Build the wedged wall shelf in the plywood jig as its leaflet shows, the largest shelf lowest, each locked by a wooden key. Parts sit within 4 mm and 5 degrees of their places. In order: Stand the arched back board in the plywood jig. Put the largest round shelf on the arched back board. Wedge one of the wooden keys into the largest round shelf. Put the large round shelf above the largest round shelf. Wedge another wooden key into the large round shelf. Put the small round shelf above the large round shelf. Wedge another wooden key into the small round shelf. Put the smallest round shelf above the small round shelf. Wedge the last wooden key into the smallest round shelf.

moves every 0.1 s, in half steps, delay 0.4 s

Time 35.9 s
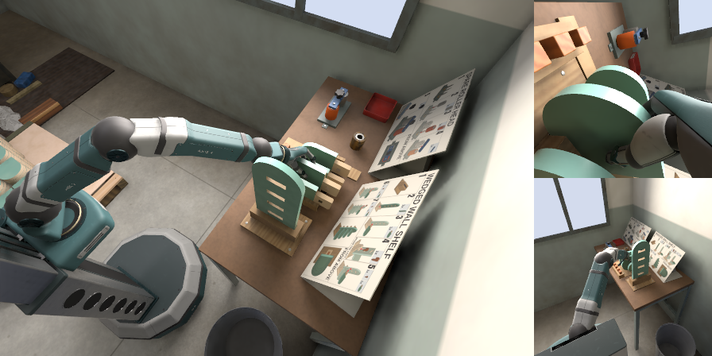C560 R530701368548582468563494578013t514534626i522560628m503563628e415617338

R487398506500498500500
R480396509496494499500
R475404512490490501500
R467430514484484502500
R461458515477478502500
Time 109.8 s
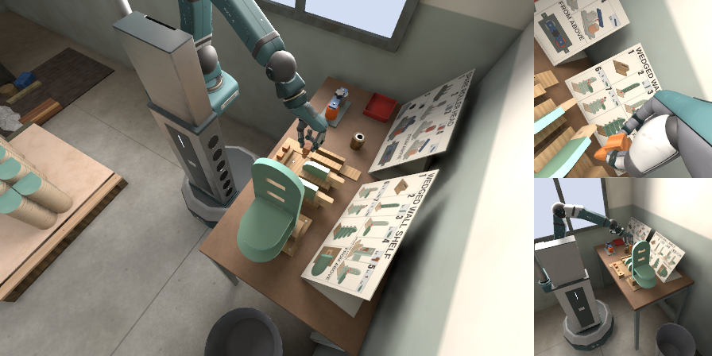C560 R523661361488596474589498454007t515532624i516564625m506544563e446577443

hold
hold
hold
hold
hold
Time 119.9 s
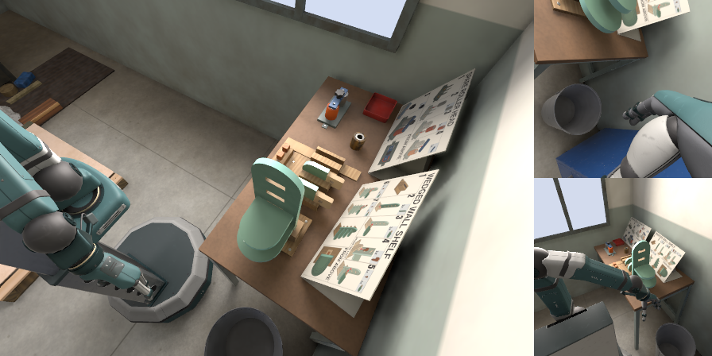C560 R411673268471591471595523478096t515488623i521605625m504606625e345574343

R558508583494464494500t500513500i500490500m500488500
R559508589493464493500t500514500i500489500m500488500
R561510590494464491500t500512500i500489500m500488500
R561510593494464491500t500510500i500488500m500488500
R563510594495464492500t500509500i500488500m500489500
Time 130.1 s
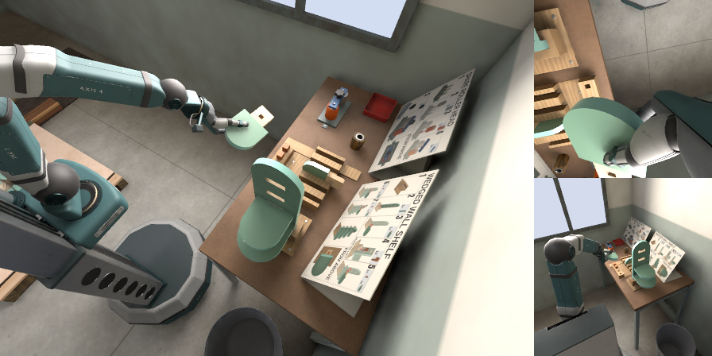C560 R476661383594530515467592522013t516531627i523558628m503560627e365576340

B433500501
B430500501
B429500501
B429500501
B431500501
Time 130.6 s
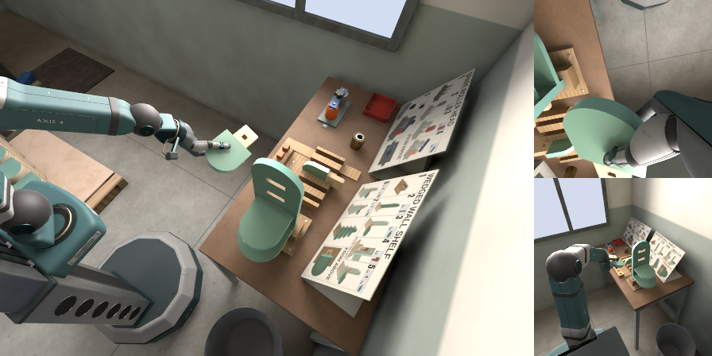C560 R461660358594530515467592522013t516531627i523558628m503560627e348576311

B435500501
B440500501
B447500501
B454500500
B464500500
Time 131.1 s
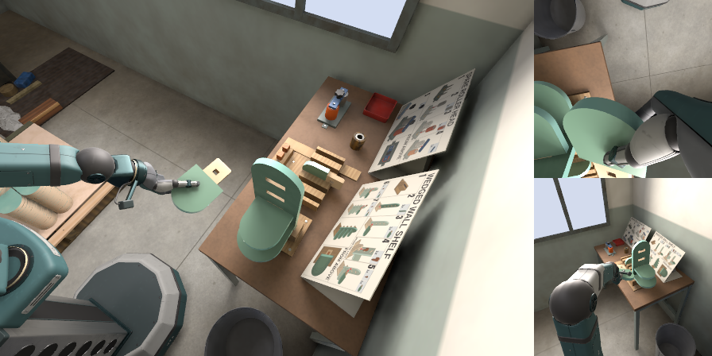C560 R444660330594530516467592522013t516531627i523558628m503560627e333576286

B474500500
B484500500
hold
hold
hold
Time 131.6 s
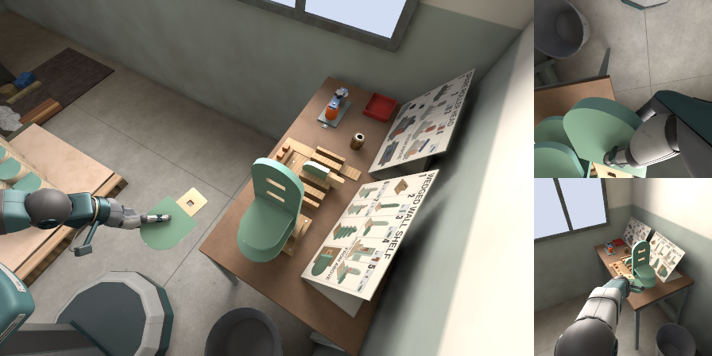C560 R430660306594530516467592522013t516531627i523558628m503560627e318576261

hold
hold
hold
R514500504501498496500
R530502510499494490500
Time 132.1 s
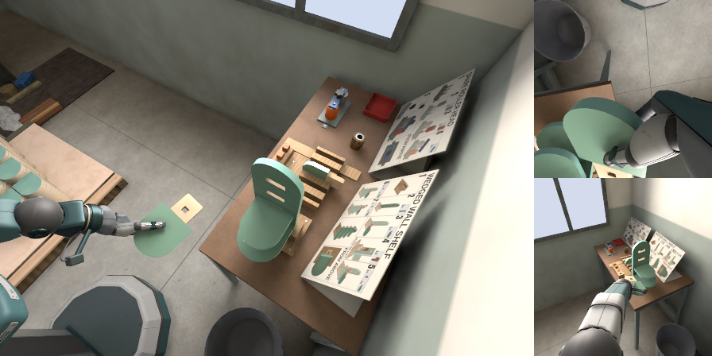C560 R428661304594530516467592522013t516531627i523558628m503560627e318576260

R557506518499490480500
R579508525497486472500
R593510530496486466500
R600510529494486465500
R602512519495490468500
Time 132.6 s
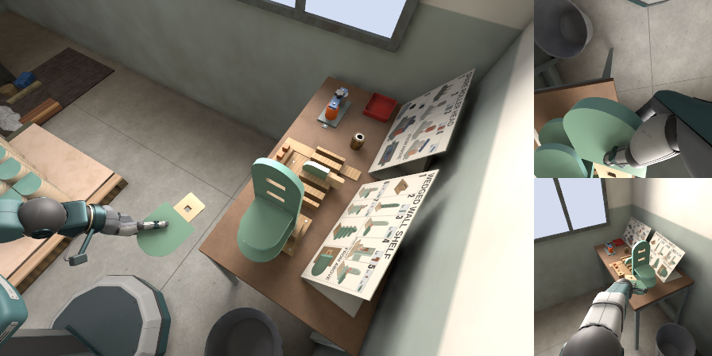C560 R433661305595525518471593521013t516531627i523558628m503560627e322577262

R602514504494496472500
R598516485496502481500
R589518470498506489500
R580518461501510496500
R570514462501510498500
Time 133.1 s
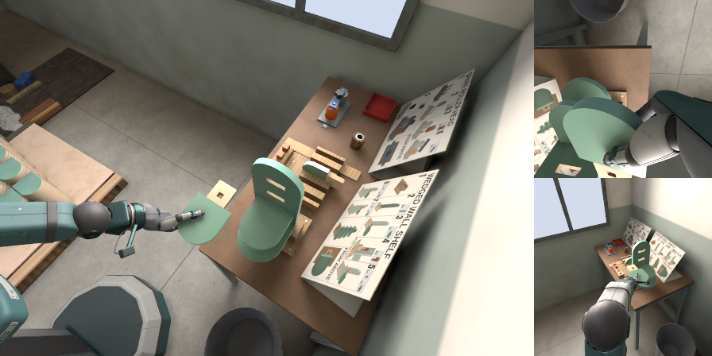C560 R458663312596500528496599515013t516531627i523558628m503560627e342586269

R550510475500506500500
R532504492
R518500502
R508500505
R505498503
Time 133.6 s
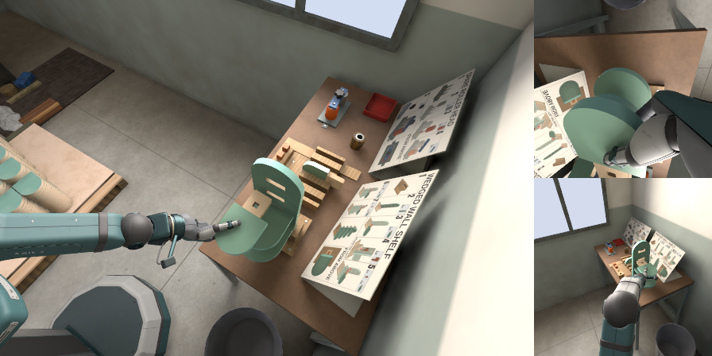C560 R478667305597494523503599513013t516531627i523558628m503560627e354594270

hold
R500498500
hold
hold
R501500503
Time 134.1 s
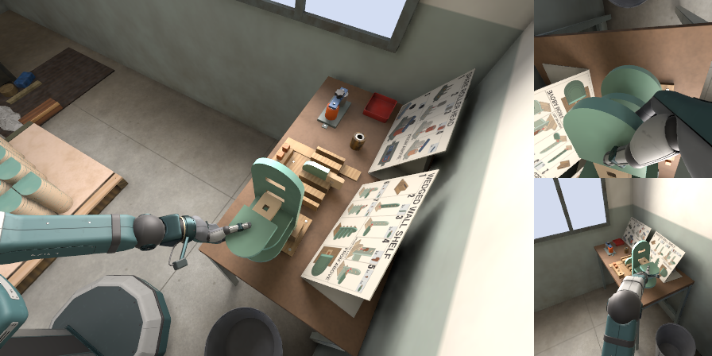C560 R483667305597494522503599513013t516531627i523558628m503560627e357597270

R503500507
R506500509
R506500509498498499500
R505500508
R503498507
R502498504
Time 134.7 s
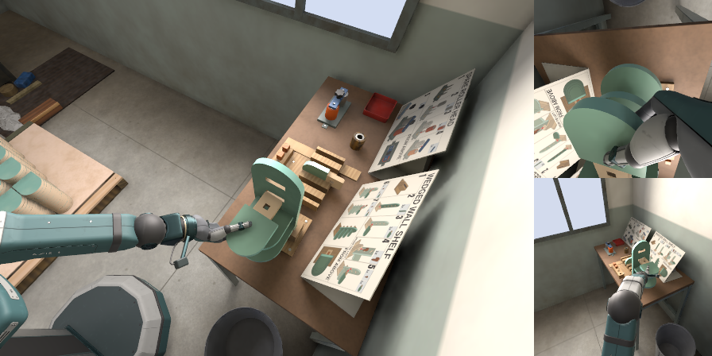C560 R483667306597494522503599513013t516531627i523558628m503560627e358597271

hold
hold
hold
R505494503
R512492508501500503500
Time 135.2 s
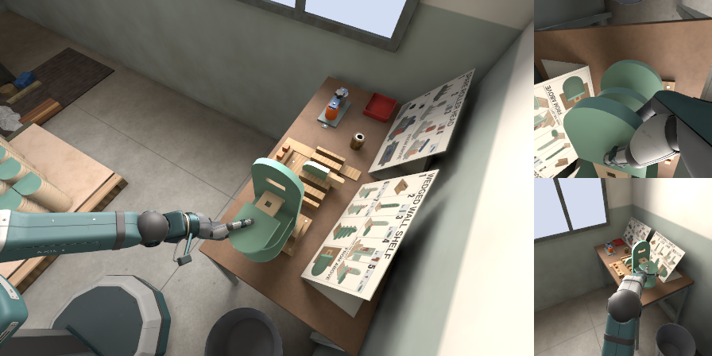C560 R484667308597494523503599513013t516531627i523558628m503560627e359598271

R517494518501498503500
R519496526
R521498533500496500500
R522498536500496500500
R520498532500496500500
R516498530
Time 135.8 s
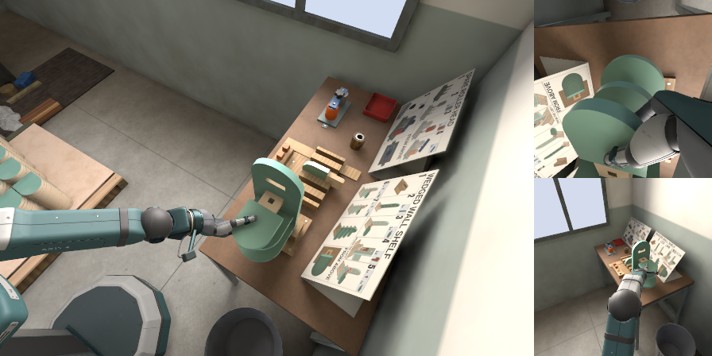C560 R487667310597495524502599513013t515531627i523558628m503560627e360600272

R514498523501498498500
R511500519501498498500
R505498510
hold
hold
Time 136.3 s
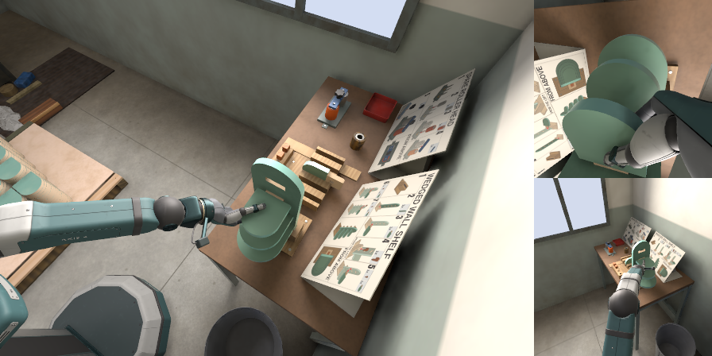C560 R493666319596495527501599513013t515531627i523558628m503560627e364606276

R501500503t501511498i499494498m500495498
R501502503t499500500i500501500m500499500
Rt500498500i500502500m500502500
Rt500497500i500507501m500505500
Rt500494498i500513499m500510498
Rt500487496i500520496m501516498
Rt500492497i499518496m501509498
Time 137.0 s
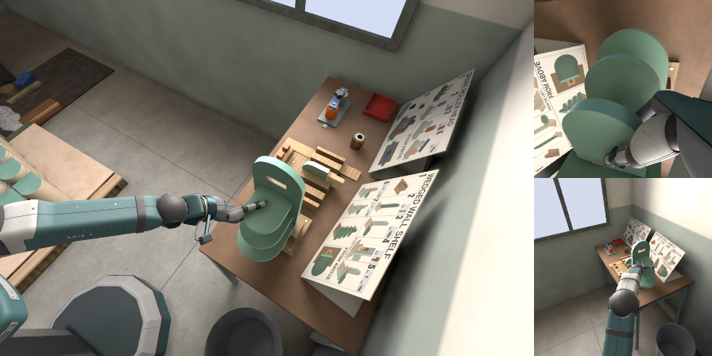C560 R493667320596495527502599513015t515529627i522557627m503560628e365607277

Rt500496499i499507498m501503500
Rt500501500i499499501m500498500
Rt500502500i500495501
Ri500497500
R500502500
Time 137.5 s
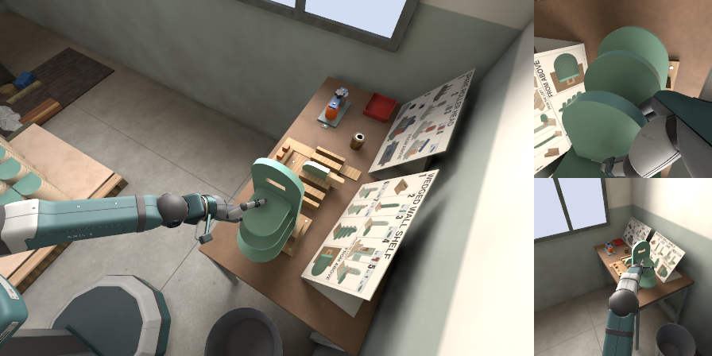C560 R493666320596495527502599513042t515519624i522577625m504574625e365607277

R499504502t500501500
R497504501
R488504507499498502500
R476500515500496500500
R456498527500494500500
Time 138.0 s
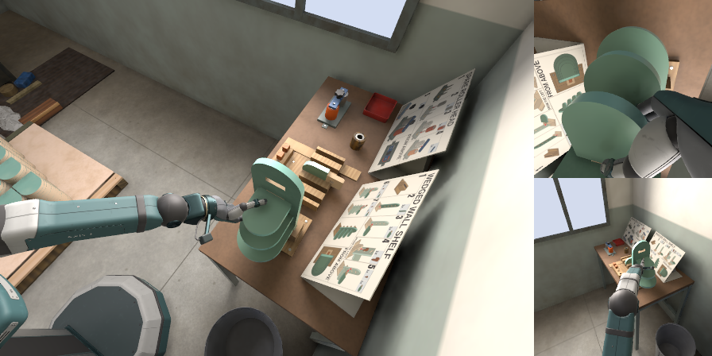C560 R493667320596495527502599513037t515520624i521573625m504573626e365607277

R440498537500492500500
R427500538500490500500
R420500534503492502500
R420500510507500507500
R420502472513512516500
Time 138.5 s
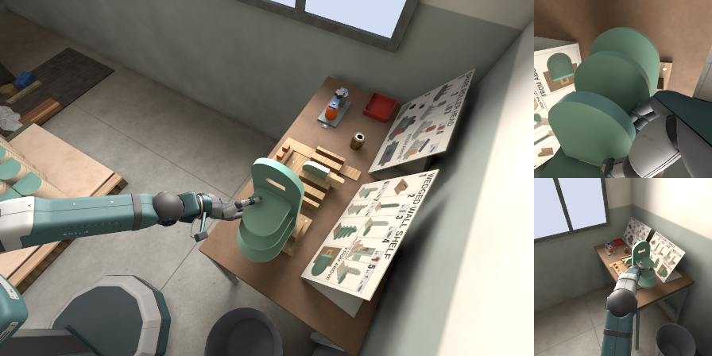C560 R487667324595495530501599513037t515521625i521573625m504572626e360602278

R424504441517520521500
R429504430519524522500
R430504428519526522500
R433502427519528522500
R434502426519528522500
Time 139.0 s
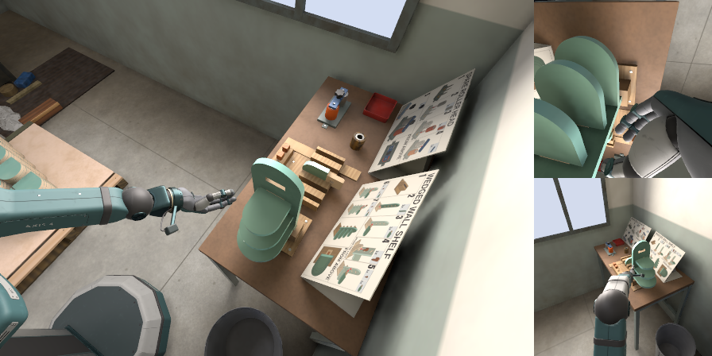C560 R466668325596500529494598520037t515521625i521573625m504572626e348591274

R435504427517528521500
R436504430517528521500
R437502428519530519500
R439502429517532518500
R440504430517532518500
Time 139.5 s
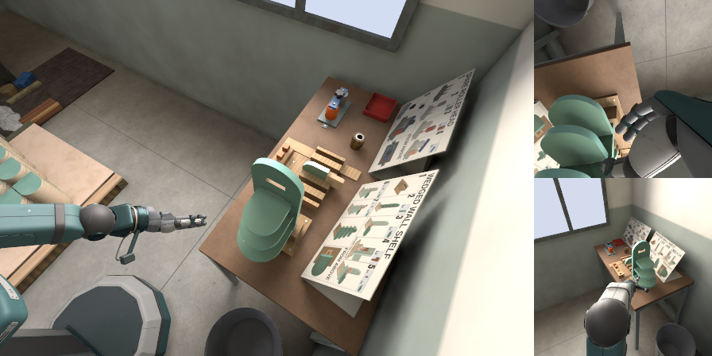C560 R448669306599515507484591539037t515521624i521573625m504572626e334581266

R440504430517532518500
R442502431515532517500
R444502432515532517500
R445502433516534515500
R445502433515534514500
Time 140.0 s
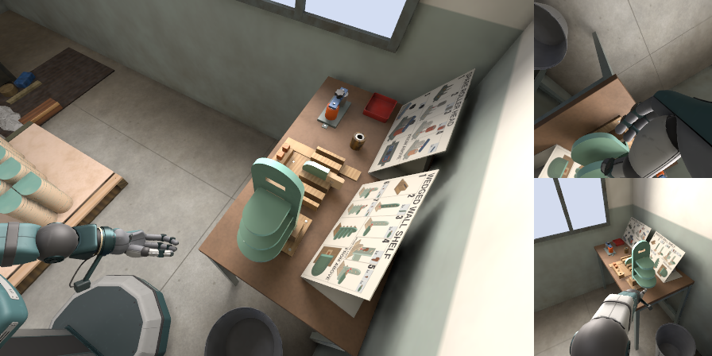C560 R431671288594531485483580557037t515521625i521573625m504572626e320576259

R446502436515534514500
R448502437513534513500
R451502439513534513500
R458502447512530510500
R470502459509524508500
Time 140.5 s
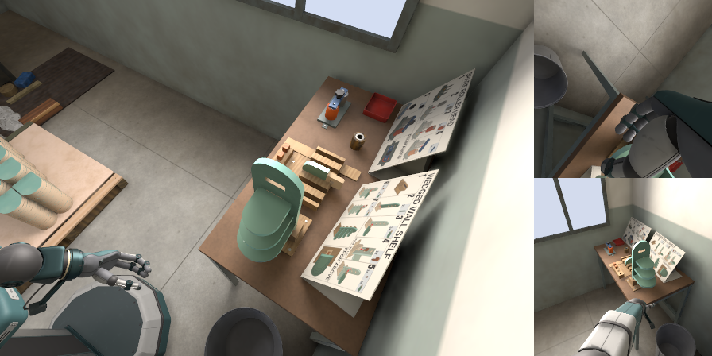C560 R415672271581546465492570571037t515521624i521573625m504572626e306574254

R484502473504514505500
R494502487
R499500494500502500500
hold
hold
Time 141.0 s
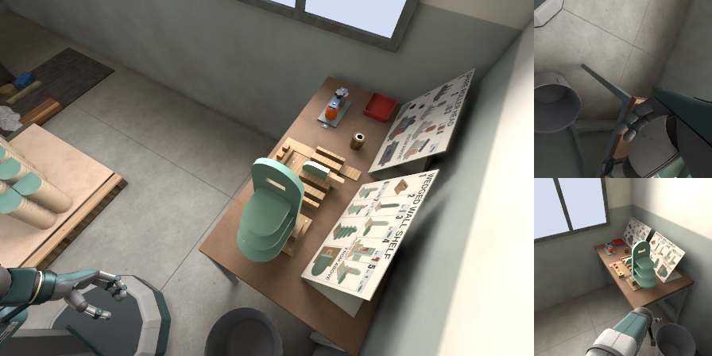C560 R404673258566557451505562579037t515521624i521573625m504572626e298574252

Rt500499500i500501501m500499499
Rt500492501i499510502m500491495
Rt500481501i497521501m501475477
Rt500472499i495526499m502474462
Rt500474498i495523497m502482458
Rm501494474
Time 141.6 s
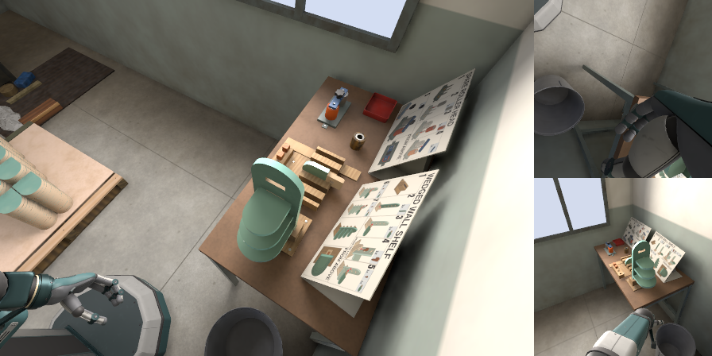C560 R403673257565557450506562579037t515521625i521574626m504572625e298574252

Rm501500487
Rm500500495
hold
hold
Rm500500499
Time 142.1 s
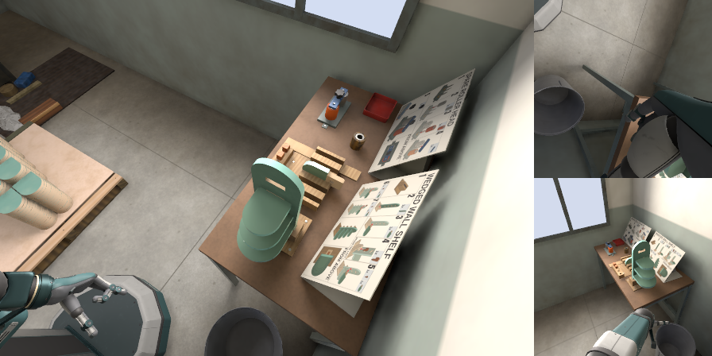C560 R403673257565557450506562579070t515489623i516604624m506544578e298574252

hold
B502500500
B506500500
B510500500
B515500500
B520500499
B525500499
